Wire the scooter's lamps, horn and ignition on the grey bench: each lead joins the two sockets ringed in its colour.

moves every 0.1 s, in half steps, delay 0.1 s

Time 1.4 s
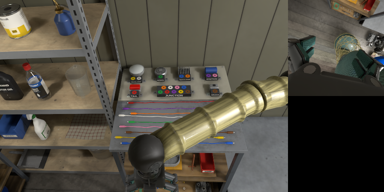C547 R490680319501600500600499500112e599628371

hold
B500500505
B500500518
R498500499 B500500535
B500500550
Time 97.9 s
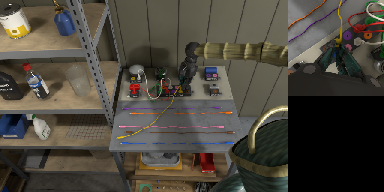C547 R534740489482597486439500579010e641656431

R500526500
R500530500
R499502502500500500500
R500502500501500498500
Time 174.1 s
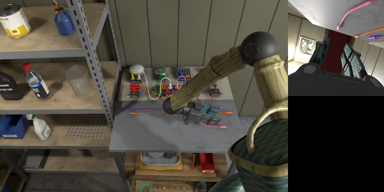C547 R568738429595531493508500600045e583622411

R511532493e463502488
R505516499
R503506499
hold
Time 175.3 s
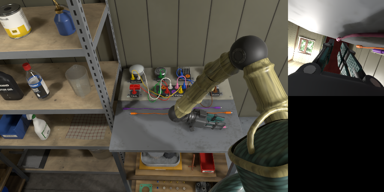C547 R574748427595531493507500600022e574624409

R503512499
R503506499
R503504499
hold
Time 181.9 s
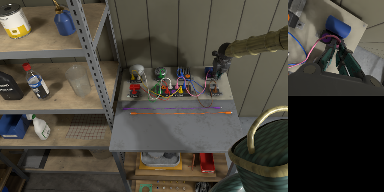C547 R586741511498595531599498513011e637616409

R498498499500500500510
R498494499500500500512
R497476494
R489454487500500500505
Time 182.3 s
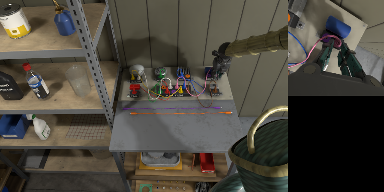C547 R586740511498595531599498513023e637615409

R465432473
R441424458498506499506e475456464
R416432453491520499500
R403450455482534499505
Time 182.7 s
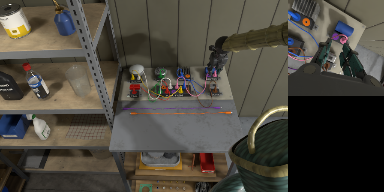C547 R577725504499595530600498509034e635608402

R396466460477542500500
R396476460475548504506e414504508
R397482463473550507500e427516518
R399486466471552511500e436524523
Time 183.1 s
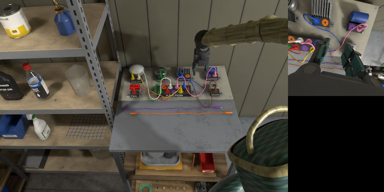C547 R554718495505599513597498477046e616604400

R400492469469552514500e448530525
R403496471469550517500e462534529
R407498473471548522500
R408502474470548527500
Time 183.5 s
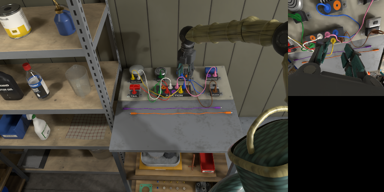C547 R533716488495599490582499442046e604610405

R408504474471548529500
R408508474472548532500
R410510475475548539500e534530529
R413512475477546542500e550532529
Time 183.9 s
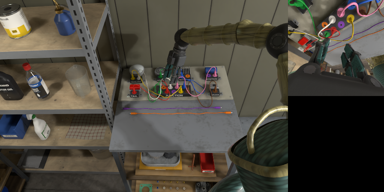C547 R512717482468592477556499417046e602616410

R415516471480544546500e558536532
R411522469483542548500e565546536
R413526470485540549500e572562544
R418530470490538550500e575586553
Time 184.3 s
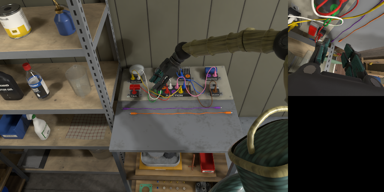C547 R493721476433572481527500404046e613623417

R427532471494532545500e572602556
R433532472496526542500e560618556
R440532476498522536500e548628553
R448536481498518527500e534624545
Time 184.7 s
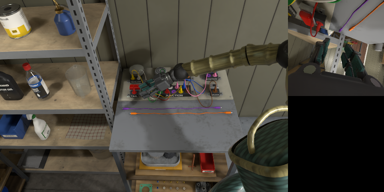C547 R476728469412547495506500400046e625643428

R455534483501514522500e525628540
R455534483502512520500e523642536
R454542484500510516500
R451552488
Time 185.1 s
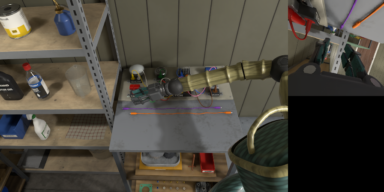C547 R465735464406533504496500400046e630669437

R458550489
R472538493
R489522498
hold
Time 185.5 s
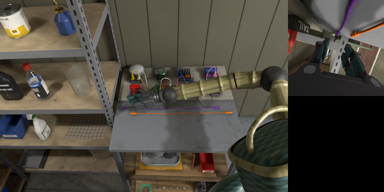C547 R458744463405531505495500400046e625686440

R500502500
hold
hold
hold
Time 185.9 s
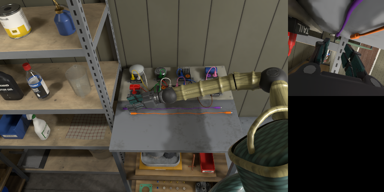C547 R458745463405531505494500400046e625688440

R490504501500498500476
R481510505
R480512507501498498500
R485512505
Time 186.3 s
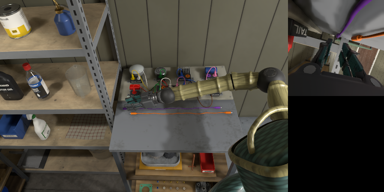C547 R455746463405531504496500400023e622688440

R490514501
R493520500
R495518501
R497512501
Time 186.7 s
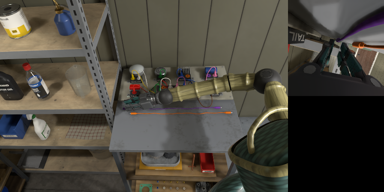C547 R453750464405531504496500400022e619689440

R498506499
R498504499
hold
R500502500500500500478
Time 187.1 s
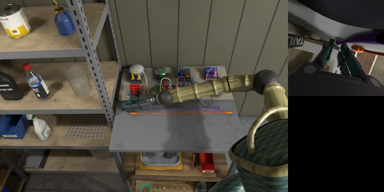C547 R452751464405531504496500400022e619691440

hold
hold
hold
hold
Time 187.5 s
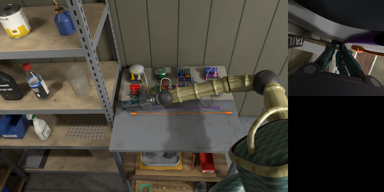C547 R452751464405531504496500400010e619692440

hold
R506478501
R512454503
R520436502500496493500
R526430503499494486500e487356479
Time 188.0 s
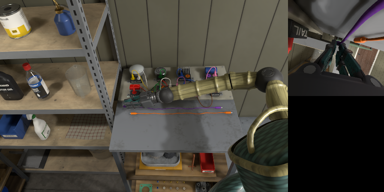C547 R455745464405532504496500400010e620687440

R529430506499494481500e483350469
R526444506500492479500
R525458508501490475500e449352449
R523464509501490470500e439362441
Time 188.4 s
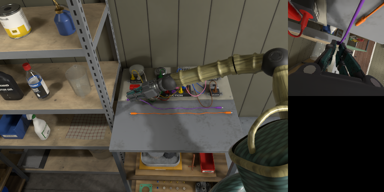C547 R461732466410544499502500400010e617657434

R524462510500490468500e438380440
R535460511504484458500e420378427
R546458516506476446500e390376408
R555460516510470436500e374396403
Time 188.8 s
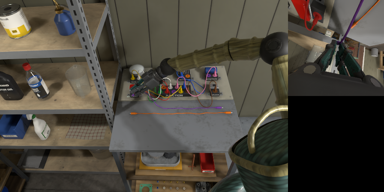C547 R468723469426566491513500401010e604630421

R558468515514466432500e375428413
R562480517520464435500
R564488517522462439500
R569496513526458443500
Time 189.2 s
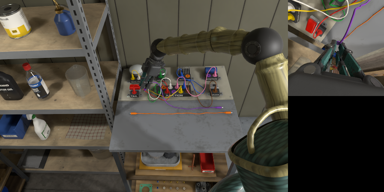C547 R482717473467594487537500407010e580614403

R572502512529456447500
R578510513530454453500
R584520514531450458500e483476462
R588534516532452465500e507476476
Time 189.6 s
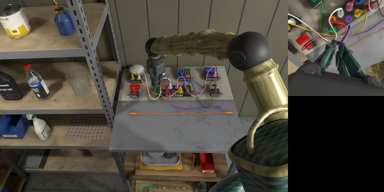C547 R499717476505600504566500425010e566608391

R588546519530456473500
R572558516519468483500
R551566511508484491500
R530560508
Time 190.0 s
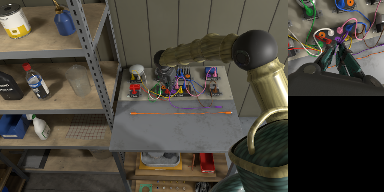C547 R516727480517595525583499445010e567604387

R513544505
R501522498
R499508497
hold
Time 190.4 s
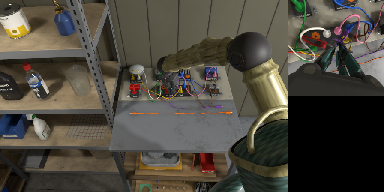C547 R519736481518595525584499446010e565607389

hold
hold
R498502499502500501500
R496504502
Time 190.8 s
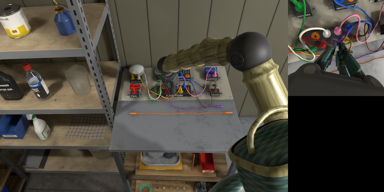C547 R519736481518595525584499446010e565607389

R494504503502498501500
R496504502
R497506501
R499508502e505504507
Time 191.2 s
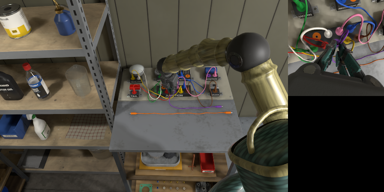C547 R518737482517595526584500446010e564608389

R499510502e507506509
R500510500e508504510
R499510497e511504513
R498512499e514506515
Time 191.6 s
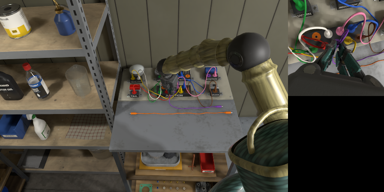C547 R518739482517595527584500446010e565609391

R500516500e513508514
R500516500
R500520500
R500524500
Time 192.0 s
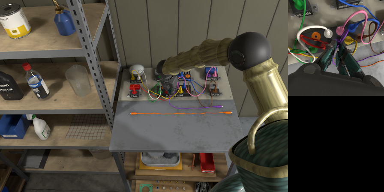C547 R518740482517595527584500446010e567610393

R500526500
R501530498496500502500
R500502500497500501500
hold
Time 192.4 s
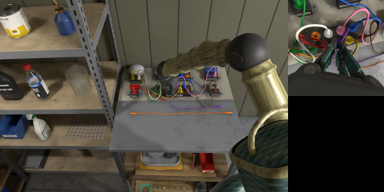C547 R517741482517594529584501446010e565610392

hold
R502502501
hold
hold
R502498501499500502500
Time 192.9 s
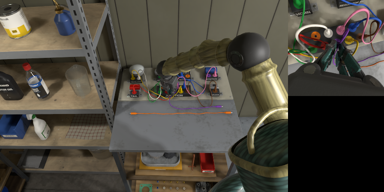C547 R517741482517595527584500446010e566610393

R502496501
hold
hold
R500496500500500500510
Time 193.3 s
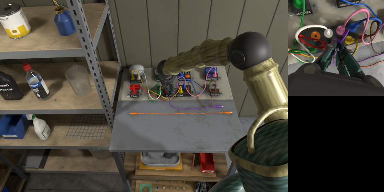C547 R518741482516595526584500447010e567610393

R501492498500500500512
R500474496
R500450488500498500506
R512424475497490501500e548452473
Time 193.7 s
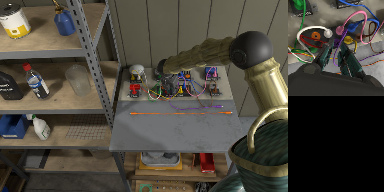C547 R518738482516595526584501446022e568609392

R530410464494480503505
R546424464487460506500e603446482
R553450469477442507506e616466500
R555472474471434506500e634494532
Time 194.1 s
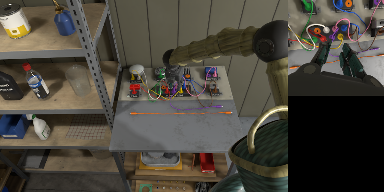C547 R523721475509597524592501461034e583597387

R556482479467432504505
R556488484466432499500
R554492487464432495500
R548496489462434489500
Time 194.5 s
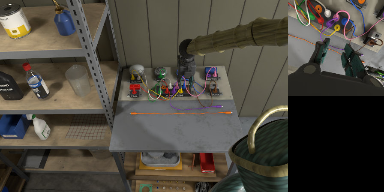C547 R535716470500600503599500511046e611599396

R548500493461434484500
R548506493460434477500e496556554
R545510494461436472500e473552547
R541514494464440467500e448544537
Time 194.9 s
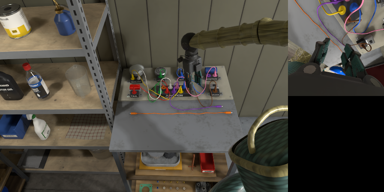C547 R546715468516596478582499558046e619611407

R538516494468442460500e433536528
R536522491471442455500
R534528490474444450484
R535534488478446446500
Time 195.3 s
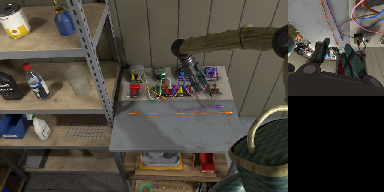C547 R555719467552580471549500587046e607618413

R537540484483450442491e407526501
R539554481488454442500e411532501
R542566480492460447500
R542570483496474463494e416528493
